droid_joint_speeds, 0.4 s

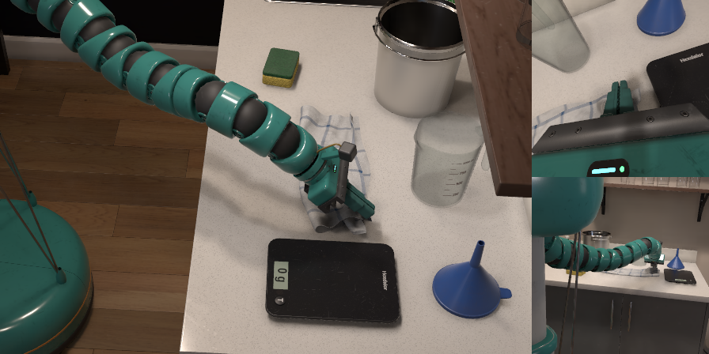R joints 72 24 7 8 32 -21 143, 342 -990 954, 47 -59 -65, -78 -63 0, 2. Torso joints 664. Camera -555 -1633 2078, 51 51 -70, 73 -68 4

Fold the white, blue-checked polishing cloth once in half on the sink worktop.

[-0.01, -0.01, 0.01, 0.02, 0.00, -0.02, 0.03, 0.99, 0.000]
